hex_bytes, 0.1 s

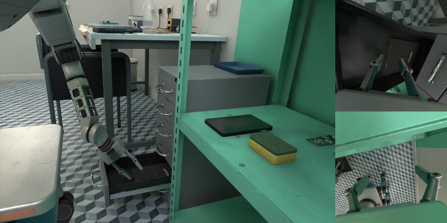R 161 -34 179, 0 100 0, 34 0 -94, 144. L -128 639 922, 57 80 21, 75 -61 27, 53. Camera 814, 1 35 94, 100 -4 0

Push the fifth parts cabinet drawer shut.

8008018008008008000027FE82572E7D87FB7FCBF4
